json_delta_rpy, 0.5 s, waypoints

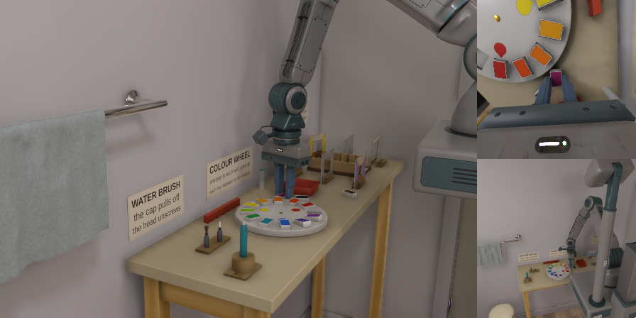R 473 106 25, 0 0 -100, 97 -26 1, 19. Base. Camera 32 1188 402, 45 -86 -25, -88 -47 1

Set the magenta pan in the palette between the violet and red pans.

{"arm": {"position": {"x": -25.8, "y": 18.0, "z": 41.4}, "rotation": {"roll": 0.0, "pitch": -0.1, "yaw": -14.1}, "grip": 0.15}}
